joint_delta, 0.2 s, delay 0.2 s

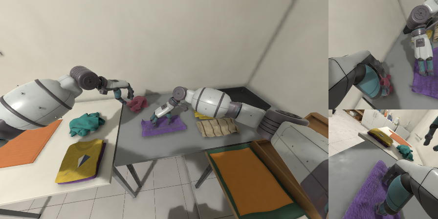R joints 87 42 -72 92 99 -62 -53, 706 -86 832, 0 3 -100, -3 100 3, 70, tips 21 13 153, 30 103 154, 6 103 154. L joints 90 48 -61 103 71 -55 5, 789 116 1007, 13 -12 -98, -70 69 -18, 25, tips 22 -35 153, 30 -81 154, 6 -80 154. Torso joints 451. Base. Head -10 42. Camera 213 -15 1414, 73 -13 -67, -17 -98 0

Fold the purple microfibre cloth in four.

R497499500498498502497501t500500500i500500500m500500500 L500500500500500500500499t500500500i500500500m500499500 B500500500 E500500
